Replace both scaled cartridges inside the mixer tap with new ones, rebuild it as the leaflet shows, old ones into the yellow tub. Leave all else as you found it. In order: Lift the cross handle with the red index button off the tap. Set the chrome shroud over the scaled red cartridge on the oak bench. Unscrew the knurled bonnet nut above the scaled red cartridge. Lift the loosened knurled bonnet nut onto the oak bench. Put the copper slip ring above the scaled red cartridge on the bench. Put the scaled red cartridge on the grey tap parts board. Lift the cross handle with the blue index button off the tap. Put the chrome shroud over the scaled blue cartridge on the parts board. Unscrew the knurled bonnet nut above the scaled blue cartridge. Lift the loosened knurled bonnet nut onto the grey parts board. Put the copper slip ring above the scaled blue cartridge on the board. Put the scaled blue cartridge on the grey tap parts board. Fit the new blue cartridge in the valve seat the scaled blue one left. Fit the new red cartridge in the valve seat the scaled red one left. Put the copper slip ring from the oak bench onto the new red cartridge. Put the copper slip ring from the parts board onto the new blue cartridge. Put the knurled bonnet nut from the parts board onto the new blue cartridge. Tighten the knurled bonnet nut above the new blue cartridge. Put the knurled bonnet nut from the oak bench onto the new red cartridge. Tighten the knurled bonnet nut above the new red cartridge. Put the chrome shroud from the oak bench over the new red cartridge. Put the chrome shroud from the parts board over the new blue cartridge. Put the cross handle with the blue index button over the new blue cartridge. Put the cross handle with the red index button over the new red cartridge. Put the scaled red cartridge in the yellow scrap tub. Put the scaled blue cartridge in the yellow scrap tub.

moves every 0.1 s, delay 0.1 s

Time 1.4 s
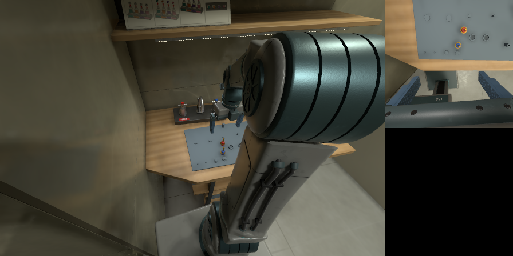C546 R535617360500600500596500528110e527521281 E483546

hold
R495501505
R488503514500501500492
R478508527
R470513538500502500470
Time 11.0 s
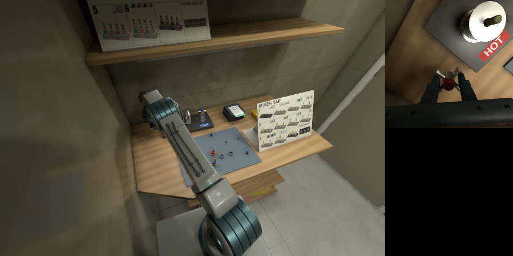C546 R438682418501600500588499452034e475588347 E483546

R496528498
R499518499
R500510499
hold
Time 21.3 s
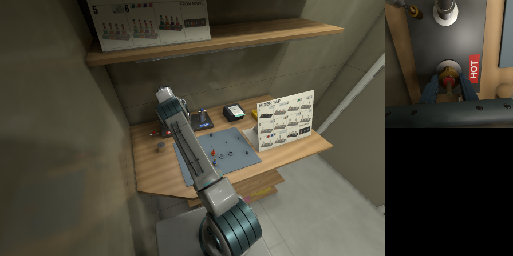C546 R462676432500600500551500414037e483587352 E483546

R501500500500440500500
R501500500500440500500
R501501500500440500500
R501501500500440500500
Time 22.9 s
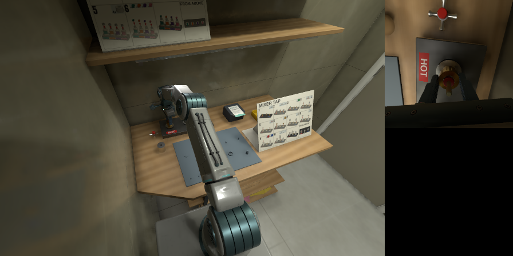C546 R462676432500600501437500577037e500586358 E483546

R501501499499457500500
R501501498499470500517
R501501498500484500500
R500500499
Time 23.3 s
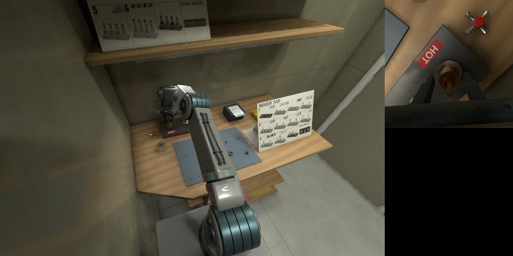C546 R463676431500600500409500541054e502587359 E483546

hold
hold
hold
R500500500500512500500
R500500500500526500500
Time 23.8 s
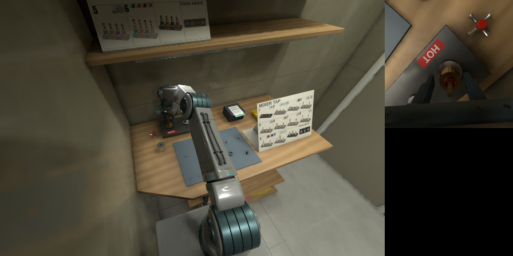C546 R462676431500600500409500541054e502587359 E483546

R499499501500541500500
R499499501500551500500
R500499501500557500500
R500500500500559500500
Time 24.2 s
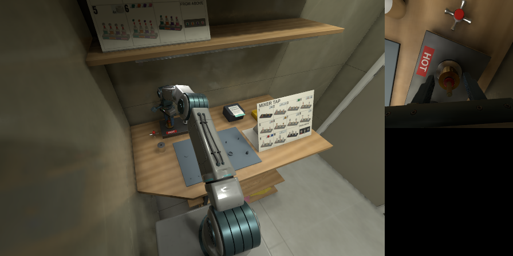C546 R462676432500600500447500585054e499586358 E483546

R500500500499560500500
R500500499499560500500e486499494
R500500499500560500500
R500499500500560500500
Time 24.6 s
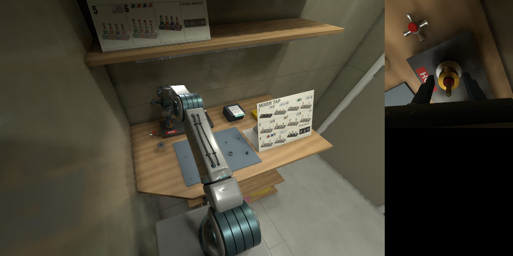C546 R462676432500600500527500596054e494585356 E483546

R500500500500560500500
R501501500500560500500
R500500499500559500500
R500499500500559500500
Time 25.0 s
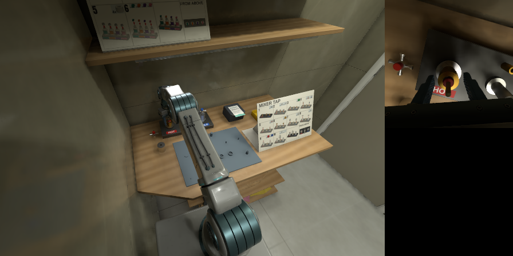C546 R462676432500600500589500545054e490585354 E483546

R500500500499560500500
R500501500499560500500
R500500500500560500500
R500499500500560500500
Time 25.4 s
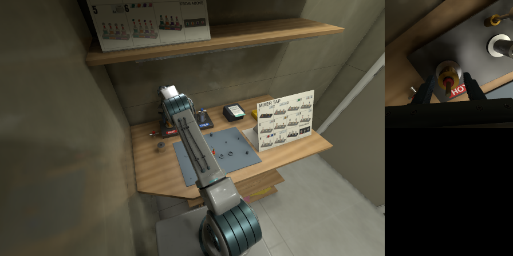C546 R462676432500600500594500465054e486586353 E483546

R500499500500560500500
R500500500500559500500
R499500500500559499500
R500500500500559500500
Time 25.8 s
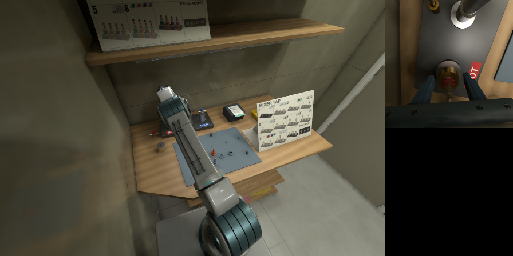C546 R462676432500600500538500408054e482587351 E483546

R500500500500558500500
R501500501500555500500
R500500500500543500500
R499500500500530500460
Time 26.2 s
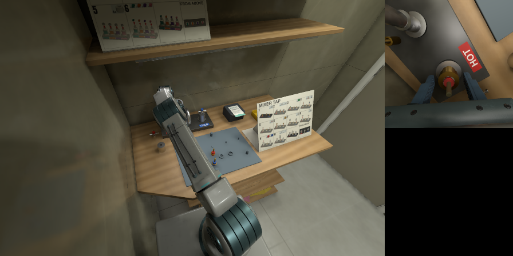C546 R462676432500600500462500407054e479589350 E483546

R500499500500516500460
R500500500500506500461
hold
R500500500500497500500
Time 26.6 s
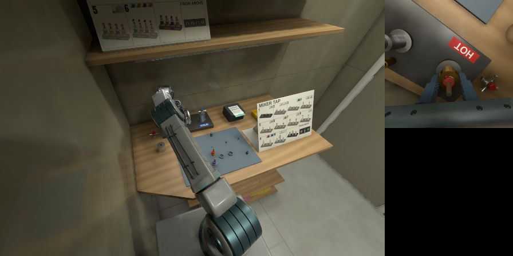C546 R462676432500600500445500417037e478589350 E483546

R500500500500488500500
R500500500500475500500
R500500500500460500500
R500500500500449500500
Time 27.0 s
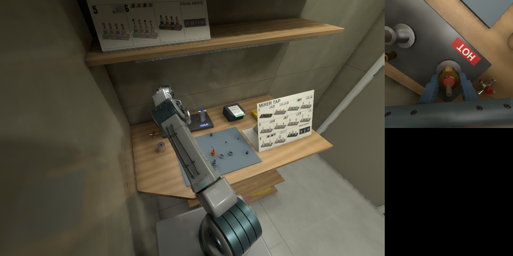C546 R462676432500600500465500406037e479588350 E483546

R501500500500443500500
R501500500500441500500
R501500500500440500500
R501500500500440500500
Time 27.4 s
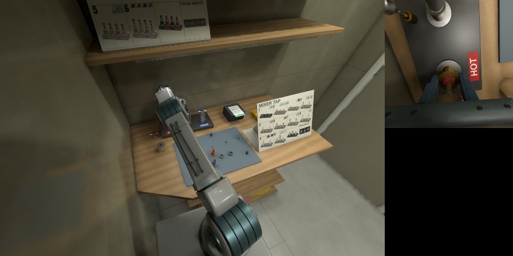C546 R462676432500600500541500409037e483587352 E483546

R501500500500440501500
R500500500500440501500
R500500500500440500500
R500500500500440500500
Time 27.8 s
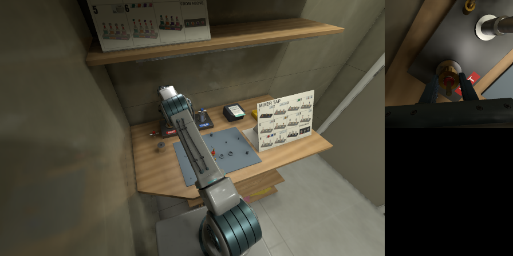C546 R462676432500600500595500469037e487586353 E483546

R500500500500440500500
R500500500500440501500
R500500500500440501500
R500500500500440501500
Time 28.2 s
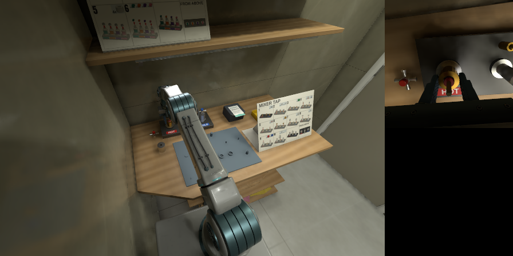C546 R462676432500600500587499549037e492585355 E483546

R500500500500440500500e507500503
R500500500500441500500
R500500500500441500500
R500500500500440500500
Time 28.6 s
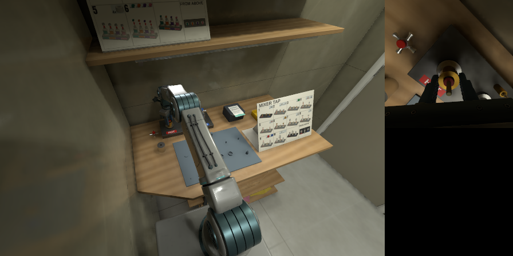C546 R462676432500600500524500597037e495585356 E483546

R500500500500440500500
R500500500500440500500
R500500500500442500500
R500500500500445500500
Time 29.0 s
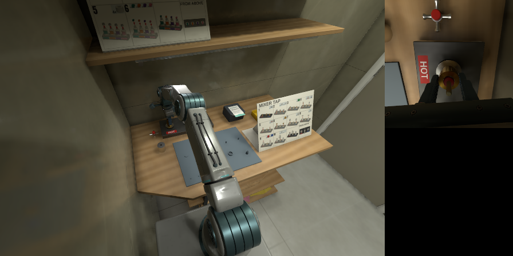C546 R462676432500600500444500583037e499586358 E483546

R500500500500457500500
R500500500499470500517
R500500500499484500500
hold
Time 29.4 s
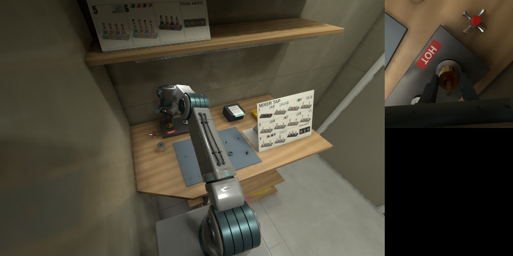C546 R462676432500600500409501542054e501587359 E483546

R500500500
hold
hold
R500500500500512500500
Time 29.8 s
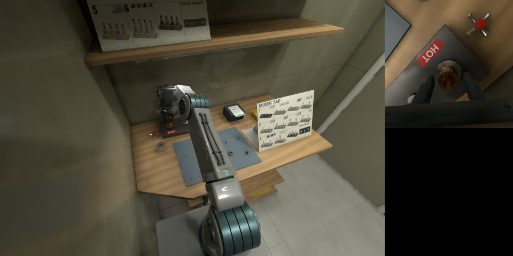C546 R462676432500600500409501540054e501587359 E483546

R500500500500526500500
R500500500500541500500
R500500499500551500500
R500500499500557500500
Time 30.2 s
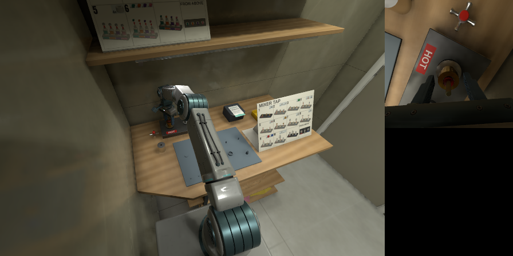C546 R462676432500600500439500579054e499587358 E483546

R500499500500559500500
R500499500500560500500
R500499500500560500500
R500500499500560500500
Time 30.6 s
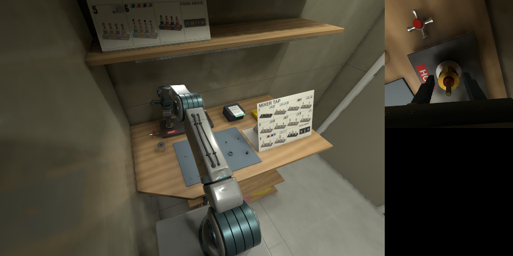C546 R462676432500600500517500599054e495585357 E483546

R500500499500560500500
R501500500500560499500
R501500500499560500500
R500501500499559500500
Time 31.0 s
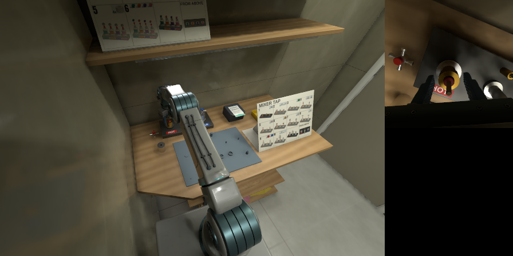C546 R462676432500600500584500554054e491585355 E483546

R500500500500559500500
R500500500500560499500
R500499500500560500500
R500500500500560500500
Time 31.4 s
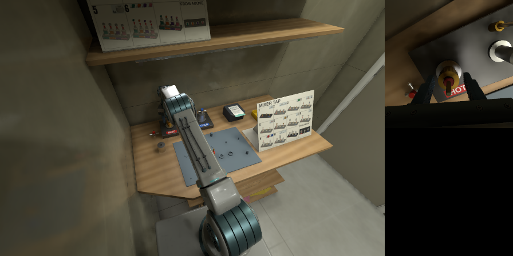C546 R462676432500600500597500475054e487586353 E483546

R500500500500560500500
R499500499500560500500
R500500500500559500500
R500499501500559500500
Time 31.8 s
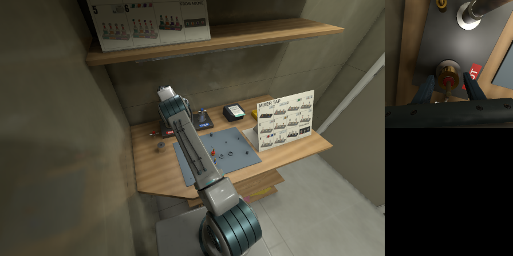C546 R462676431500600500548500412054e483587352 E483546

R500500501500559500500
R499500500500558500500
R500500499500555500500
R500499500500544500500
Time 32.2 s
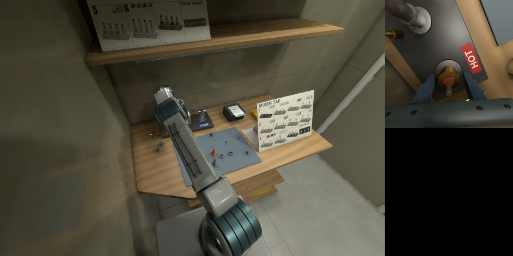C546 R462676432500600500470500405054e480588350 E483546

R500500500500530500460
R500500501500515500460
R500500500500505500463
hold
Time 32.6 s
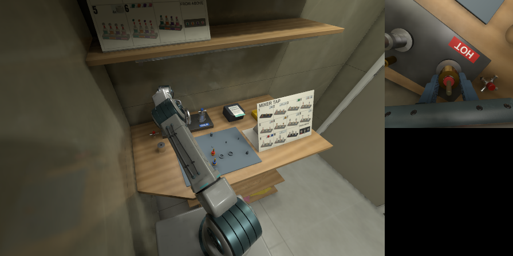C546 R462675432500600500445500416037e479589350 E483546

R500500500500498500500
R500500500500488500500
R500500500500476500500
R500500499500460500500
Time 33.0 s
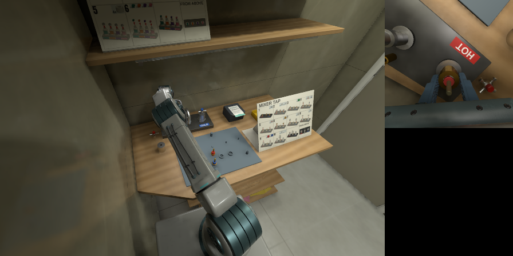C546 R462675432500600500464500407037e479588350 E483546

R501500499500449500500
R501500499500442500500e505497502
R501500500500441500500
R501500500500440500500
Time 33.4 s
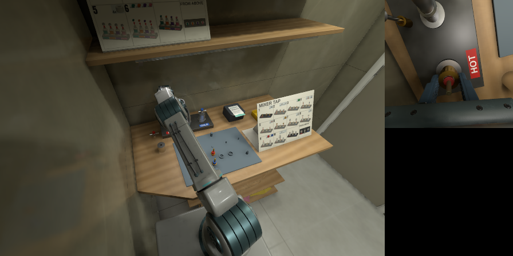C546 R462675432500600500532500405037e482587351 E483546

R501500500500440500500
R501500500500440500500
R501501500500440500500
R501501500500440500500
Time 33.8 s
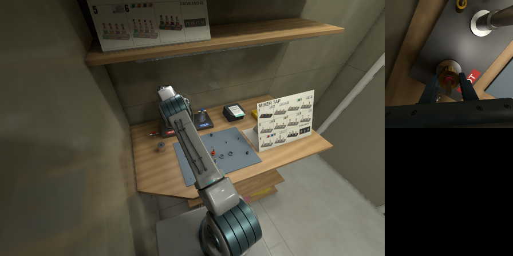C546 R462675432500600500591500459037e486586353 E483546

R500501500500440500500
R500501500500440500500
R500501500500440501500
R500501500500440501500
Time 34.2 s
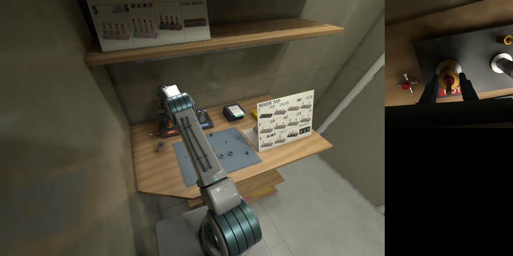C546 R462675432500600500592500540037e490585354 E483546

R500501500500440500500
R500501500500440500500
R500501500500441500500
R500501500500441500500
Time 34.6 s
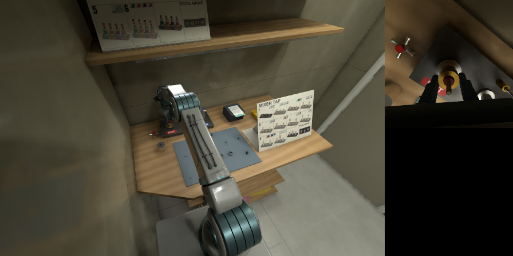C546 R462675432500600500533500594037e494585356 E483546

R499501500500440500500
R499501500500440500500
R499501500500440500500
R499501500500442500500
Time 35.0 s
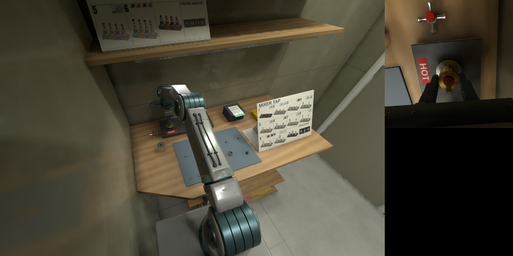C546 R462675432500600500453500588037e498586358 E483546

R499501500500445500500
R499501500500457500500
R499501500500470500517
R499501500500484500500
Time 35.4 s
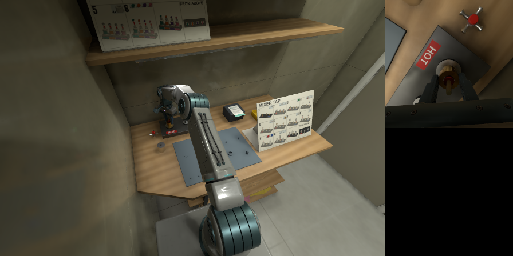C546 R462675432500600500411500545037e501587359 E483546

hold
hold
hold
hold
R500499499500512500500
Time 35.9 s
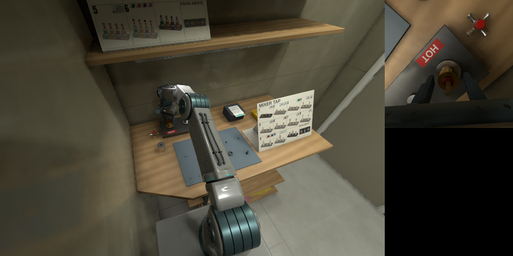C546 R462676432500600500409500540054e501587359 E483546

R500499499499526500500
R500500500500541500500
R501501500500551500500
R500500499500557500500
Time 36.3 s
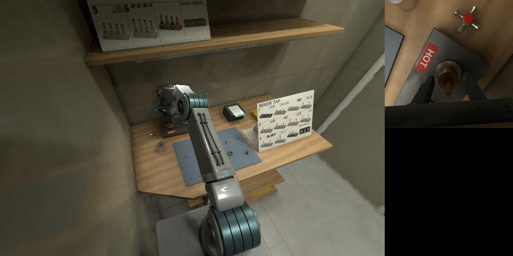C546 R462676432500600500432500573054e499586358 E483546

R500499500500559500500
R500499500500560500500
R501500500500560500500
R501500499500560500500
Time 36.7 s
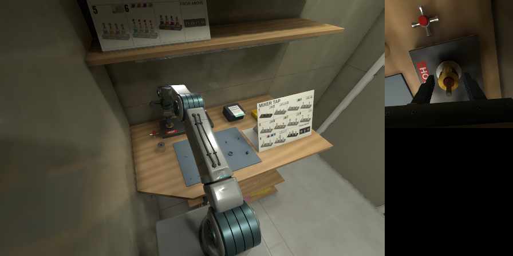C546 R462675432500600500517500599054e495585356 E483546

R500500499500560500500
R500500500500560500500
R500500500500560500500
R500500500499559500500
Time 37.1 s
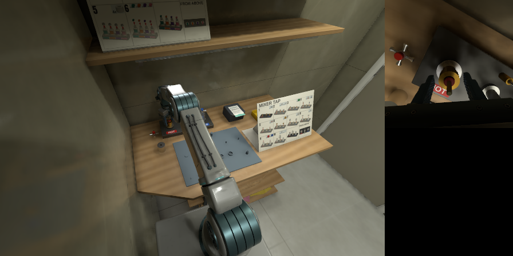C546 R462675432500600500578500563054e491585355 E483546

R500500500499559500500
R500500500500560500500
R500500500500560500500
R500500500500560500500
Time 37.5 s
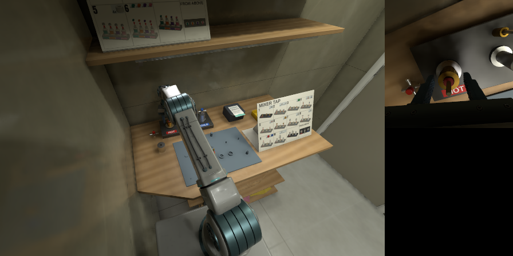C546 R462675432500600500599500485054e487585353 E483546

R500500500500560500500
R500500500500560500500
R500499500500559500500
R500500500500559500500
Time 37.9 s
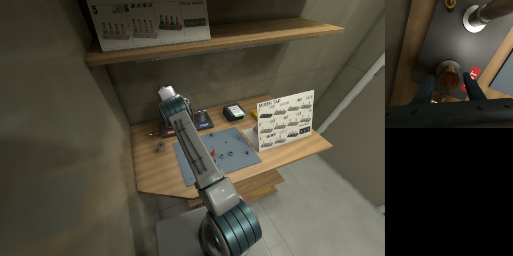C546 R462675432500600500556500417054e483586352 E483546

R499500500500559500500
R500500500500558500500
R500499500500555500500
R500500500500544500500
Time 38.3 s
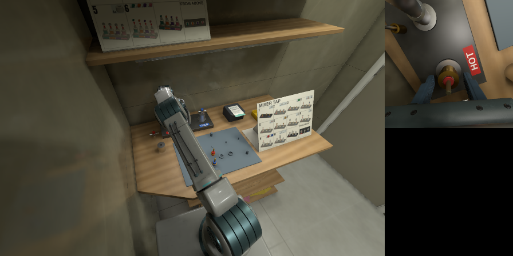C546 R462675432500600500479500402054e480588350 E483546

R499500500500530500460
R500500500500515500460
R501499501500505500460
R500499499500501500490
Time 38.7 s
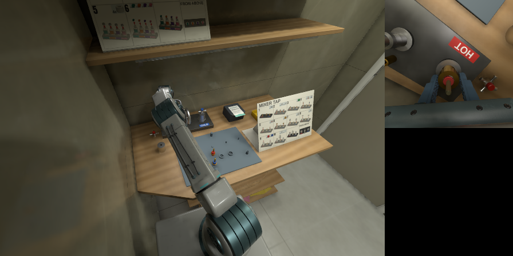C546 R462675432500600500445500416037e478588350 E483546

R500499499500498500490
R500500499500488500490
R500500499500475500500e501500502
R501500499500460500500
